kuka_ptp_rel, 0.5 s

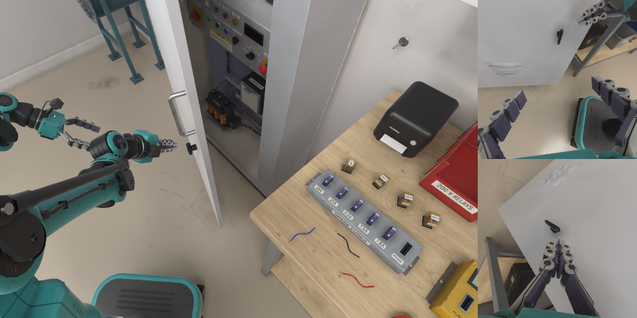R joints -12 22 143 -28 61 132, 594 -168 832, 56 -31 -77, 72 -28 63, 0. L joints 9 40 135 49 92 116, 606 79 830, 9 -75 -66, -84 -41 36, 116. Torso joints 16. Camera 112 -430 1577, 51 5 -86, 7 -100 -1

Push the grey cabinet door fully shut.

R: PTP_REL {A1 1.10, A2 10.56, A3 -5.68, A4 -4.05, A5 3.92, A6 -5.67}
R: GRIP(0.2)
L: PTP_REL {A1 0.00, A2 -0.11, A3 0.02, A4 0.00, A5 -0.02, A6 -0.03}
